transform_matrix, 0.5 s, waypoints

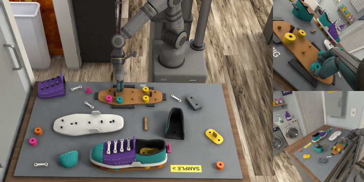R 360 -260 897, 1 -1 -100, 100 1 1, 19, tips 13 22 104, 18 54 105, 3 55 105. Base. Camera 1361 -174 1997, -67 -1 -75, -2 100 1
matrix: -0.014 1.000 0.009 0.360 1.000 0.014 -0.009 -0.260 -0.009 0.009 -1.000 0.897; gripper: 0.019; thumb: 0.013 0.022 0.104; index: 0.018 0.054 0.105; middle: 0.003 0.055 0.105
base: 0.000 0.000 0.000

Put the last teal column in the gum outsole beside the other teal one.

matrix: -0.014 1.000 0.009 0.360 1.000 0.014 -0.009 -0.260 -0.009 0.009 -1.000 0.894; gripper: 0.028; thumb: 0.013 0.017 0.104; index: 0.018 0.060 0.105; middle: 0.003 0.061 0.105
